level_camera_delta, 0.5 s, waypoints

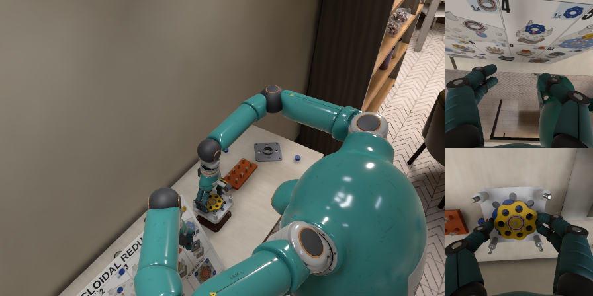R -61 979 773, -2 100 -3, -56 -3 -83, 73, tips 0 -52 145, 12 39 147, -12 38 147. L -139 863 490, 1 100 -1, 58 0 82, 73, tips 0 46 146, 12 -44 147, -12 -45 147. Base. Camera 1082, -2 69 73, 100 2 0

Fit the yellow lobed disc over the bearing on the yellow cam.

R500500500500500500508t500501501i500509500m500509500 L500500500500500500499t500500500i500500500m500500500 B500500500
